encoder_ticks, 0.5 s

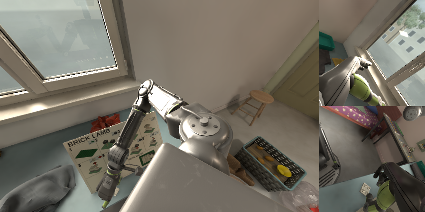R joints 76 35 -123 118 49 -24 -1, 288 -30 784, 13 2 -99, -17 98 0, 28, tips 16 17 107, 16 77 107, 6 44 74, -10 40 66, -22 39 60. L joints 29 31 2 134 33 -71 100, 511 204 1227, 62 -77 -12, -78 -63 -2, 96, tips 15 12 123, 21 -106 124, 4 -106 125, -13 -107 122, -28 -104 102. Torso joints 449. Head -59 44. Camera 65 -70 1422, 37 -62 -70, -86 -52 0
2910,2445,646,3387,2605,1774,2032,28,16,17,107,16,77,107,6,44,74,-10,40,66,-22,39,60,2383,2399,2065,3574,2418,1240,3188,96,15,12,123,21,-106,124,4,-106,125,-13,-107,122,-28,-104,102,449,1378,2549

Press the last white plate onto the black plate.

2876,2432,654,3342,2588,1790,2031,29,15,17,106,16,77,107,6,44,74,-10,40,66,-22,39,59,2383,2399,2065,3573,2418,1240,3188,96,15,12,123,21,-106,124,4,-106,125,-13,-107,122,-28,-104,102,449,1378,2549
